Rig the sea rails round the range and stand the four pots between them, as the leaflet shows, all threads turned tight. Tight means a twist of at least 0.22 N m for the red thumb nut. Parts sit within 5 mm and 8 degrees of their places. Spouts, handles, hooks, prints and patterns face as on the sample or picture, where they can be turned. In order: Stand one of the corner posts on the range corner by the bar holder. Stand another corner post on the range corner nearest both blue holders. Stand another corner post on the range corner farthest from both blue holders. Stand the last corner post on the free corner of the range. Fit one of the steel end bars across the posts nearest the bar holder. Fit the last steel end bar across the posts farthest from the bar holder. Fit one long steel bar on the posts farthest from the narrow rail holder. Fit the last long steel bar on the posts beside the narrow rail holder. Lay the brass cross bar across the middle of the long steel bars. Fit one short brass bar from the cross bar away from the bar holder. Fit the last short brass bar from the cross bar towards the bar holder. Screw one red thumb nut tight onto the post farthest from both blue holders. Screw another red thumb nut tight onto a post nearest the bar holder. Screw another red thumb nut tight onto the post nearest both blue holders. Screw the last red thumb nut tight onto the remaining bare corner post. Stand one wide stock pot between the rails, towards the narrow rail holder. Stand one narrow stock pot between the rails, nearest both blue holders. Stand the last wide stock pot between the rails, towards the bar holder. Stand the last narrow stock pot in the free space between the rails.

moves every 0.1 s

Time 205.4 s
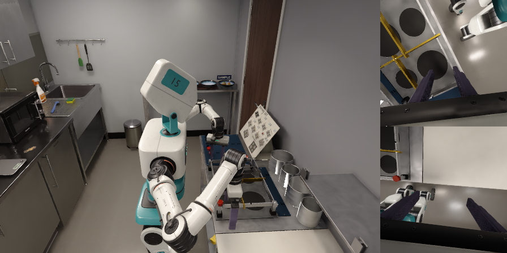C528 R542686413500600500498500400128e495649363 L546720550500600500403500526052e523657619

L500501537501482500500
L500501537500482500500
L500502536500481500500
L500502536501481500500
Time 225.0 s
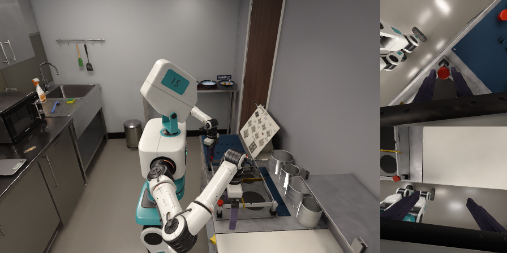C528 R542685413500600500498500400128e495649363 L539735573500600500547500588041e494663633

L500500500500448500500
L500500500500447499500
L500500500500446500500
L500500500500446500500
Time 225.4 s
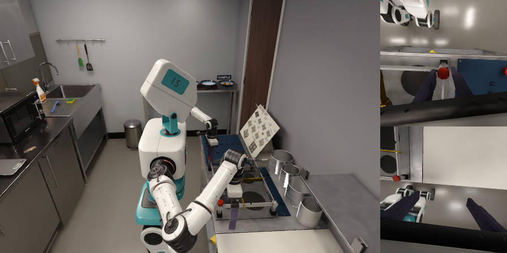C528 R542685413500600500498500400128e495649363 L539735573500600501467499595041e494664633

L500500500500447500500e501497501
L500500500500447500500
L500500500500446499500
L500500500500446499500
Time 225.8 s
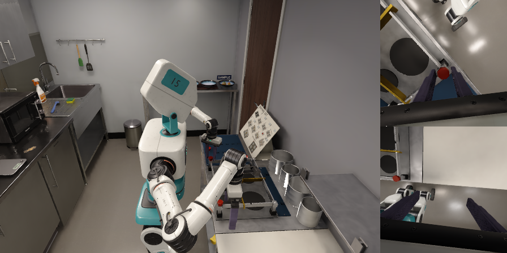C528 R542685413500600500497500400128e495649363 L539735573500600501413500550041e495663633

L500500500499447500500
L500500500499447500500
L500500500500447500500
L500500500500447500500
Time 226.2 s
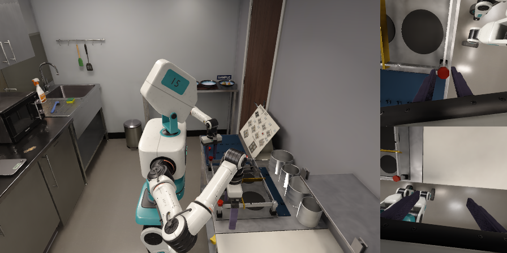C528 R542685413500600500498500400128e495649363 L539735573500600500408500461041e494663633

L500500500500446500500
L500500500500446500500
L500500500500447500500e501498500
L500500500500447500500
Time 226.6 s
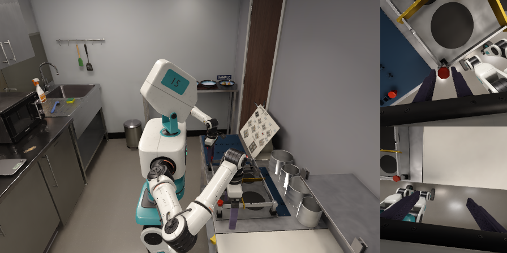C528 R543685413500600500498500400128e495649363 L539735573500600500466500406041e494663633

L500500500500446499500
L500501500500446500500
L500500500500447500500
L500500500500447500500
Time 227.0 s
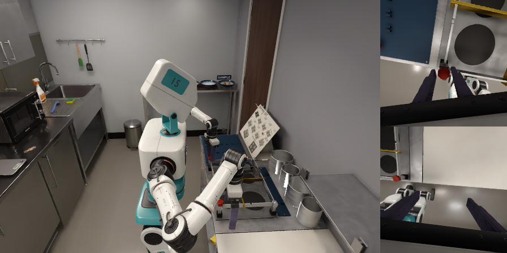C528 R543685413500600500498500400128e495649363 L539735573500600500546500411041e494664633

L500500500500447500500
L500500500500446500500
L500500500500446500500e502497500
L500500500500447500500
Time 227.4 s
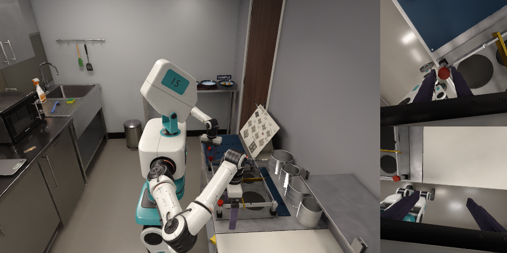C528 R542686413500600500497500400128e495649363 L539735573500600500596500474041e494663633

L500499500500447500500
L499500500500450500460
L500500500500467500500
L500500500500486500500
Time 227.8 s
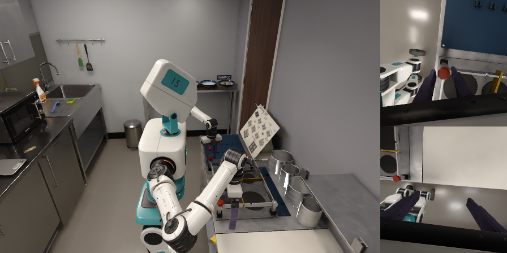C528 R542685413500600500497500400128e495649363 L539735573500600500594500533037e494663633

hold
hold
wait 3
L500500500500523500500
L500500500501546500500
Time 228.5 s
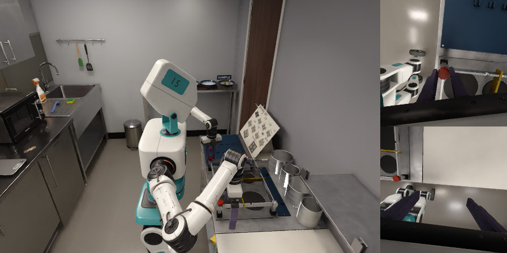C528 R543685413500600500498500400128e495649363 L539735573500600500598500520031e494663633

L500500500501553500500
L500500500500554500500
L500500500500555500500
L500500500500554500500
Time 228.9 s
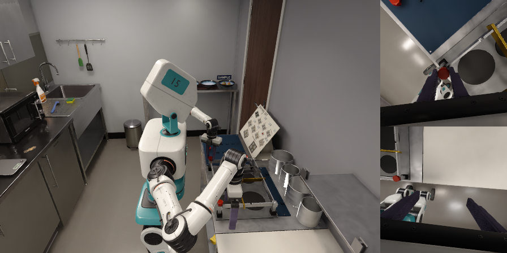C528 R543685413500600500498500400128e495649363 L539735573500600500581500441031e494664633

L500500500500554500500e501498500
L500500500500554500500
L500500500500554500500
L500500500500554500500
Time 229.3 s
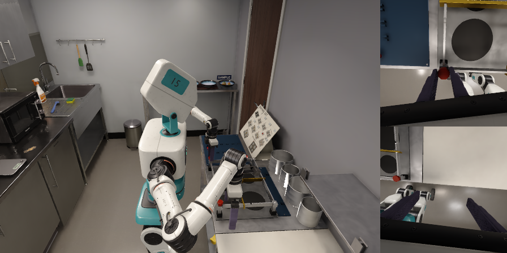C528 R543685413500600500498500400128e495649363 L539735573500600500512500401031e494663633

L500500500500554500500
L500500500500554500500
L500500500500555500500
L500500500500555500500e500497501
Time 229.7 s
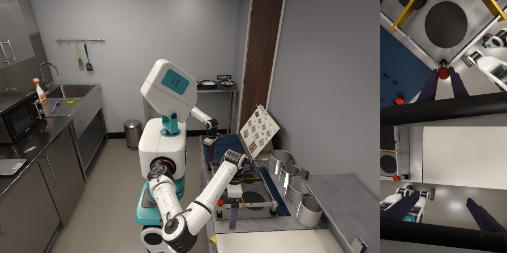C528 R542685413500600500498500400128e495649363 L539735573500600501434501425031e495664633

L500500500500554500500
L500500500500554500500
L500500500500554501500
L500500500500554501500
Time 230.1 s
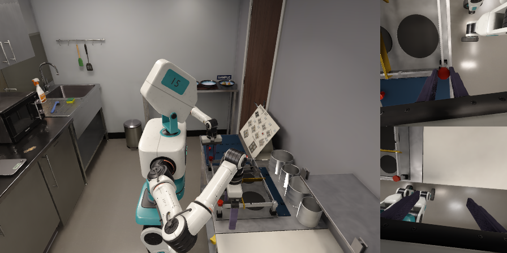C528 R542685413500600500498500400128e495649363 L539735573500600501400500498031e495663633

L500500500500554500500
L500500500500554500500
L500500500500554501500
L500500500500554501500
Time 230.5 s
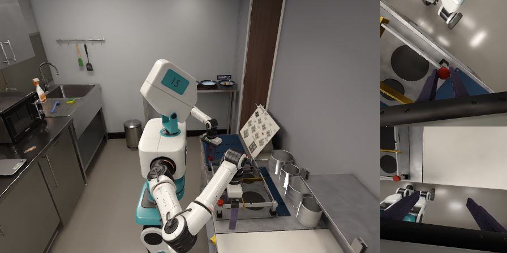C528 R542685413500600500498500400128e495649363 L539735573500600500431500573031e494664633

L500500500500554500500e500497501
L500500500500554500500
L500500500500554501500
L500500500501555501500
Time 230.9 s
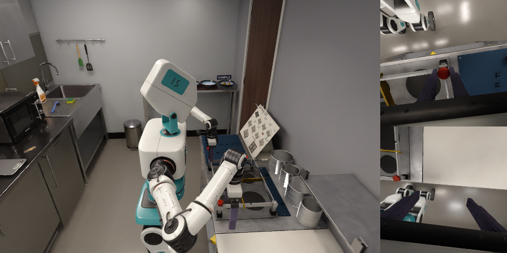C528 R542685413500600500498500400128e495649363 L539735573501600500507500600031e494663633

L500500500501555500500
L500501500501551500510
L500501500501531500500
L500500500500506500500
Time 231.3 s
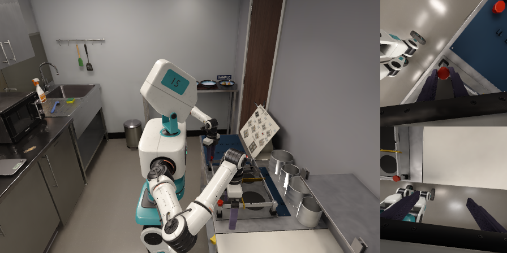C528 R542685413500600500498500400128e495649363 L539736573500600500565500576031e494663633

L500500499500479500500
L500500500500458500500
L500500500500450500500
L500500500500449500500
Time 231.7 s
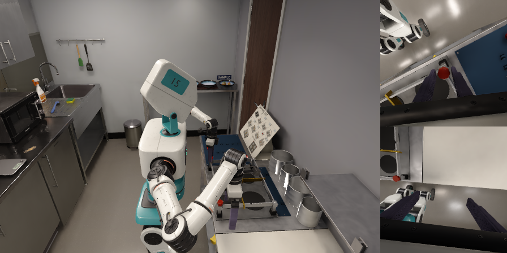C528 R542685413500600500498500400128e495649363 L539736573500600500520500598041e494663633

L500500500500449500500e502497500
L500500500500448500500
L500500500500448500500
L499501500500448500500
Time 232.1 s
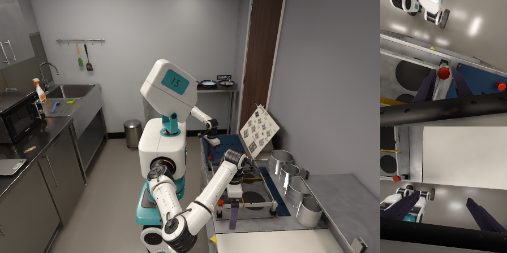C528 R542685413500600500498500400128e495649363 L539736573500600500444500583041e495663633

L500500500500449499500
L500500500500449500500
L500500500500448500500
L500500500500448500500
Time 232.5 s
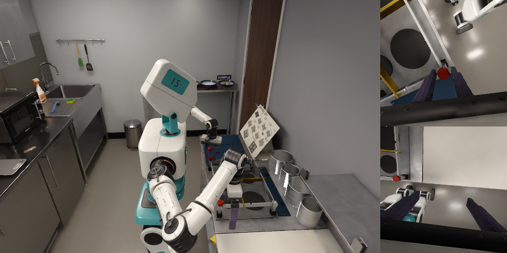C528 R542685413500600500498500400128e495649363 L539736573500600501402500518041e495663633

L500500500500448500500
L500500500500448499500
L500500500500449499500e499498501
L500500500500449500500
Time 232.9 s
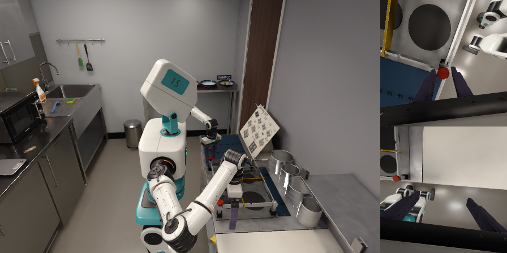C528 R543685413500600500498500400128e495649363 L539736573500600501413501451041e494663633

L501500500500448500500
L500500500500448500500
L500500500500448499500
L500500500500448499500
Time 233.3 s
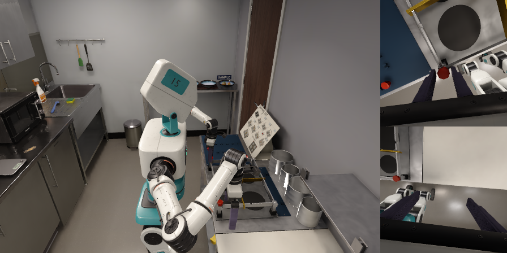C528 R543685413500600500498500400128e495649363 L539736573500600501484501401041e495664633

L500500500500449500500
L500500500500449500500e501497501
L500500500500448500500
L500500500500448500500
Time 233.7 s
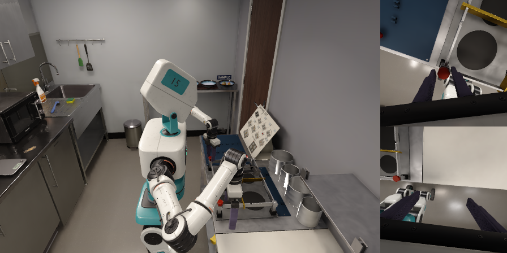C528 R543685413500600500498500400128e495649363 L539736573500600501551501414041e495663633

L500500500500448500500
L500500500500452499460
L500500500500469500500
L500500500500487500500
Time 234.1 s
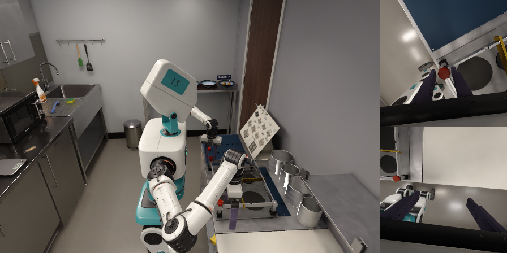C528 R542685413500600500498500400128e495649363 L539736573500600500596500473041e494663633

L500500500500496500500
hold
hold
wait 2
L500500500500522500500
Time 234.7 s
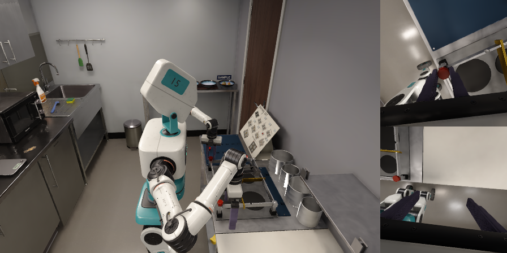C528 R543685413500600500498500400128e495649363 L539736573500600500597500476031e494663633

L499500500500546500500
L499500499500556500500
L499500499500557500500
L499500500500557500500
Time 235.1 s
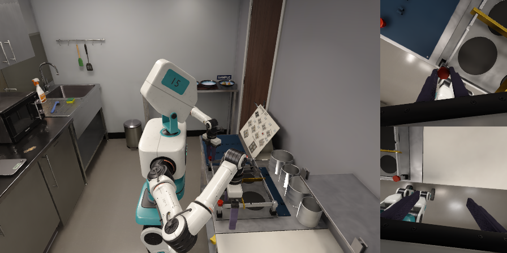C528 R543685413500600500498500400128e495649363 L539736573500600500565500424032e494664633

L500500500500557500500
L500500500500557500500e502497500
L500500500500558500500
L500500500500558500500
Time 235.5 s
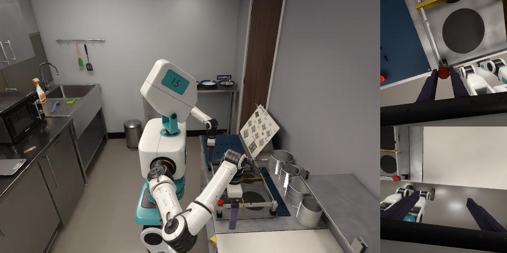C528 R542685413500600500498500400128e495649363 L539736573500600500477500403032e494663633

L500500500501557500500
L500500500500557500500
L500500499500557501500
L500500499500557500500
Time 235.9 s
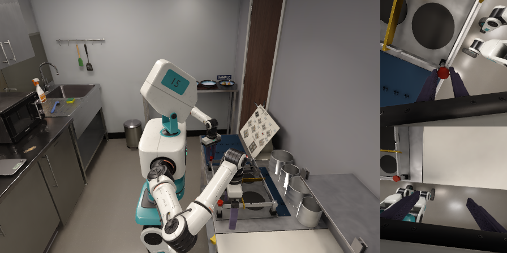C528 R542685413500600500498500400128e495649363 L539736573500600500413500451032e494663633

L500500499500558500500
L499500500500558500500
L499501500500553500500e501497500
L499501499500534500500
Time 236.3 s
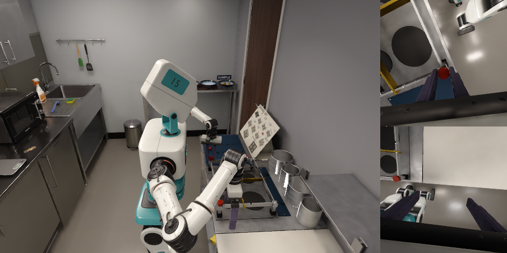C528 R543685413500600500498500400128e495649363 L539736573501600500404500529032e494663633

L499500500500514501500
hold
hold
L500500500501502500514
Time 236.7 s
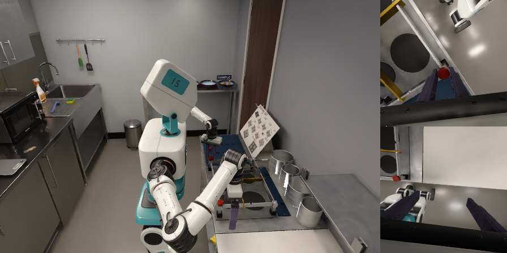C528 R543685413500600500498500400128e495649363 L539736573500600500408500539031e494663633

hold
hold
hold
hold
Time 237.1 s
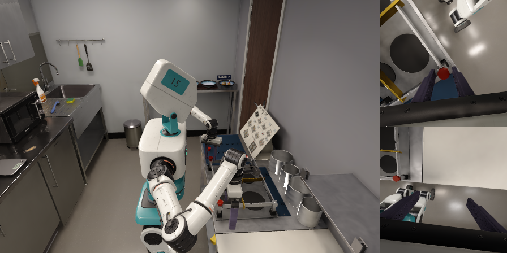C528 R542685413500600500498500400128e495649363 L539736573500600500408500540045e495663633

hold
L500499500
L500493500
L500486500
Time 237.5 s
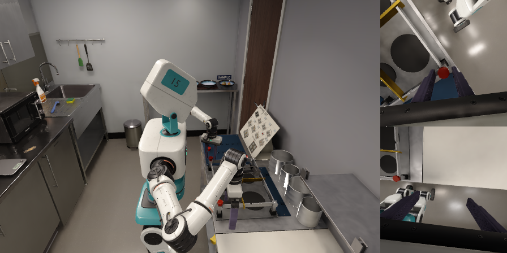C528 R543685413500600500498500400128e495649363 L539734573500600501409500541045e495663633

L500483501500496500500
L500483502500491500500
L500485504500486500500
L500486507500483500507
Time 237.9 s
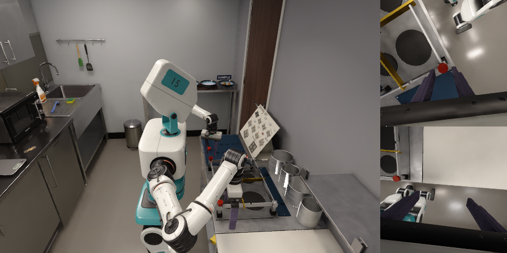C528 R543685413500600500498500400128e495649363 L539726574500600501403500525045e493661633

L501489510500482500500
L501492513500482500500
L501495517500482500500
L501498520500482500500
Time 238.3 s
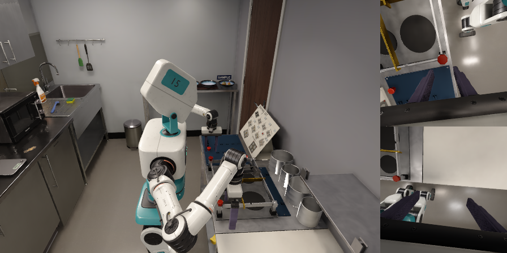C528 R543685413500600500498500400128e495649363 L539723581500600500400500497052e488660634

L501500521500482500500
L501500522500482500500
L501500522500482500500
L501500522500482500500
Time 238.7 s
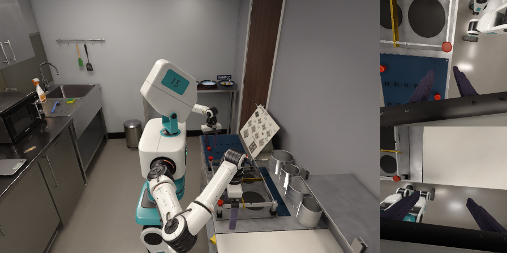C528 R542685413500600500498500400128e495649363 L540723590500600500405500470052e480660635

L501500522500482500500
L501500521500482500500
L502500521501483500500
L502500522501483500500
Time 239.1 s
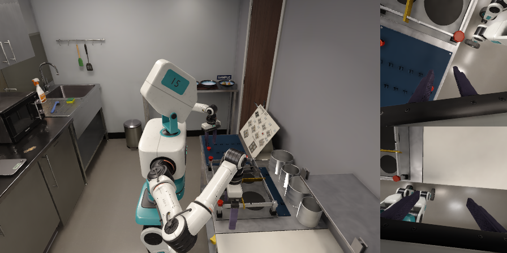C528 R542685413500600500498500400128e495649363 L540723599500600500415500448052e475659635

L501500522500482500500
L501500521500482500500
L501500521500482500500
L501500522501482499500
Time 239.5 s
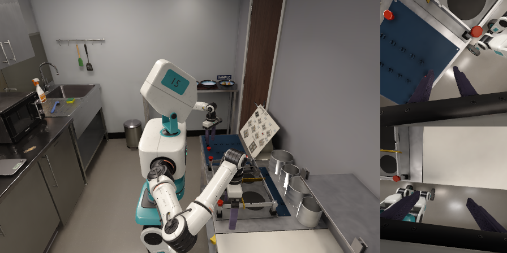C528 R543685413500600500498500400128e495649363 L540723610500600500435500424052e470659635

L501500522501482499500
L501500522500482500500e495503501
L501500521500482500500
L501500521500483500500
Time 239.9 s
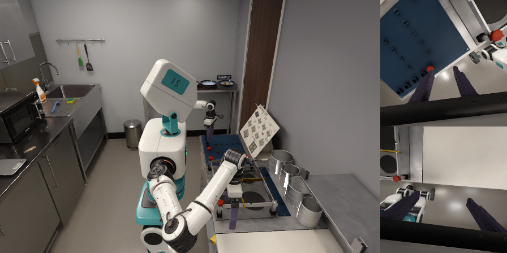C528 R543685413500600500498500400128e495649363 L541723618500600500456500410052e467659635

L501500522500483500500
L501500522501482500500
L501501521501482500500
L501501520500482500500
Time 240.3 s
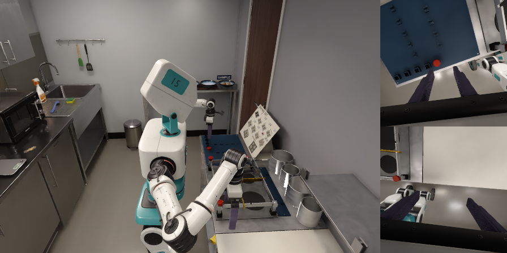C528 R542685413500600500498500400128e495649363 L541723629500600500486500401052e466659634

L501503517500483500500
L501507514501485500500
L501515511501490500500
L501523509
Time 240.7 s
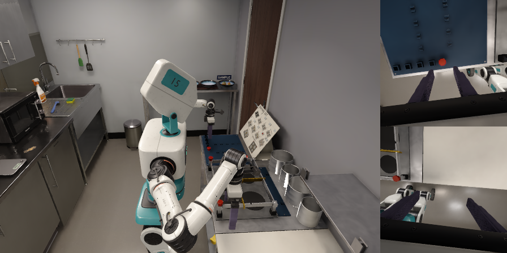C528 R542685413500600500498500400128e495649363 L542728635500600500505500400052e467658634

L500529506500499500500
L500531502
L500532500
L500530500
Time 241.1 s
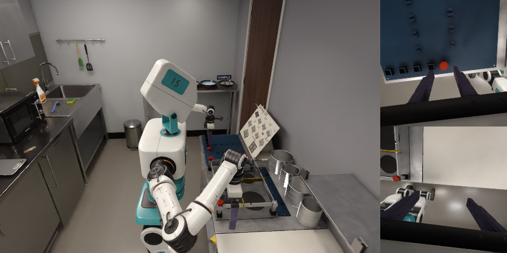C528 R542685413500600500498500400128e495649363 L541742636499600500506500400052e468658635

L500524500
L500518500
L500510500
hold
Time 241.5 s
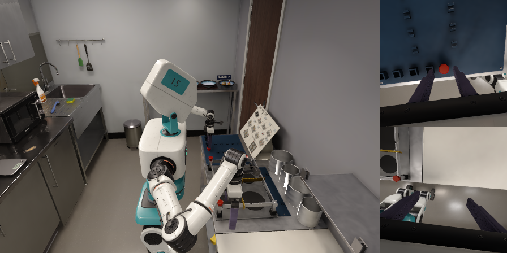C528 R542685413500600500498500400128e495649363 L541749636500600500505500400052e470659635

hold
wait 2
L500504500
L500510499
L500514499
